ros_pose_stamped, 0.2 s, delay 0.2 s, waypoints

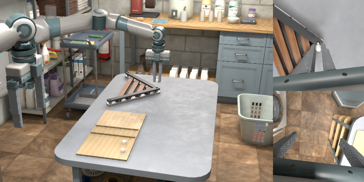R 477 -439 324, 0 0 -100, 0 100 0, 128. L 682 564 84, 0 0 -100, 100 2 0, 17. Base. Camera 1019 -1348 815, -21 90 -38, 97 23 1
right_pose: {position: {x: 0.4770, y: -0.4386, z: 0.3237}, orientation: {x: 0.000, y: -1.000, z: 0.000, w: 0.001}}
right_gripper: {position: 0.1280}
left_pose: {position: {x: 0.6823, y: 0.5635, z: 0.0839}, orientation: {x: -0.698, y: -0.716, z: 0.000, w: 0.001}}
left_gripper: {position: 0.0170}
base: {forward: 0.0000, left: 0.0000, turn_left: 0.000}

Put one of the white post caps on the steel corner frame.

right_pose: {position: {x: 0.4770, y: -0.4386, z: 0.3238}, orientation: {x: 0.000, y: -1.000, z: 0.000, w: 0.000}}
left_pose: {position: {x: 0.6814, y: 0.5670, z: 0.0719}, orientation: {x: -0.703, y: -0.711, z: -0.001, w: 0.000}}
left_gripper: {position: 0.0000}
base: {forward: 0.0001, left: 0.0006, turn_left: 0.000}
